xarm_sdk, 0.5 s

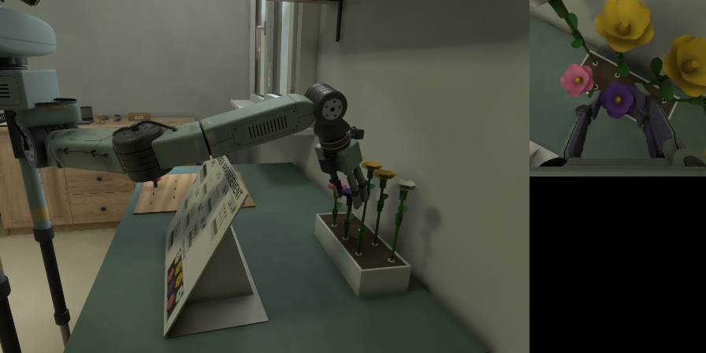R 926 -228 180, 41 22 -88, 46 -89 -1, 48. Base. Camera 566 -929 465, 20 93 -31, 98 -21 2
arm.set_servo_cartesian([926.3, -227.7, 179.7, -179.6, -27.8, 27.4])
arm.set_gripper_position(343)
base.move(0.0, 0.0, 0.0)

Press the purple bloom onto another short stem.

arm.set_servo_cartesian([926.1, -227.7, 171.9, -179.5, -27.8, 27.4])
arm.set_gripper_position(278)
base.move(0.0, -0.1, 0.0)
